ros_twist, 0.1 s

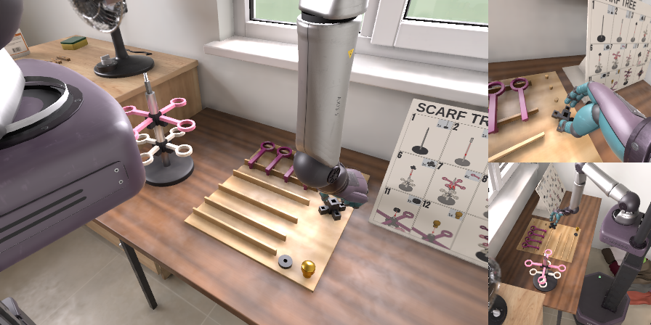R 556 -111 65, 21 33 -92, 84 -54 0, 35, tips 15 22 125, 24 72 126, 7 72 125, -10 41 66, -22 39 59. Base. Camera 51 -325 563, 55 57 -61, 70 -71 -3

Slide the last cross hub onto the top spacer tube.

twist: {linear: {x: 0.002, y: 0.000, z: -0.061}, angular: {x: 0.00, y: 0.00, z: 0.00}}
gripper: {position: 0.035}
thumb: {thumb_x: 0.000, thumb_y: 0.000, thumb_z: 0.000}
index: {index_x: 0.000, index_y: 0.000, index_z: 0.000}
middle: {middle_x: 0.000, middle_y: 0.000, middle_z: 0.000}
ring: {ring_x: 0.000, ring_y: 0.000, ring_z: 0.000}
little: {little_x: 0.000, little_y: 0.000, little_z: 0.000}
cmd_vel: {linear: {x: 0.000, y: 0.000}, angular: {z: 0.00}}
